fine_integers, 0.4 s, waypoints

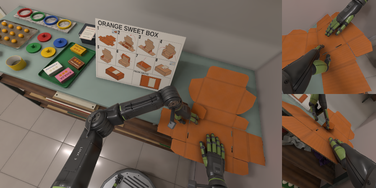R 487 -147 811, 37 7 -93, 90 21 38, 30, tips 56 104 74, 27 144 96, 4 154 101, -18 145 97, -40 123 85. L 558 49 868, -4 8 -100, -40 91 9, 55, tips 34 -78 99, 27 -143 96, -1 -153 101, -9 -38 59, -21 -38 55. Base. Camera 275 140 1510, 43 19 -89, 51 -86 6
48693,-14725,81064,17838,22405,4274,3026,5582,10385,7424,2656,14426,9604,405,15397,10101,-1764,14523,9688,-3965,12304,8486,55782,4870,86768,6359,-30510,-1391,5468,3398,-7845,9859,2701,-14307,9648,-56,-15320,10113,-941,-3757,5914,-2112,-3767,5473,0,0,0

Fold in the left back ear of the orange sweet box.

48444,-14801,79582,18240,22926,3459,1515,5515,10373,7391,2602,14016,10060,603,13710,11690,-1740,14190,10061,-4012,12326,8504,53823,7197,87268,6362,-30587,-1314,5568,3332,-7818,9850,2735,-14308,9653,654,-15381,10145,-956,-3810,5919,-2081,-3766,5513,-29,23,-2
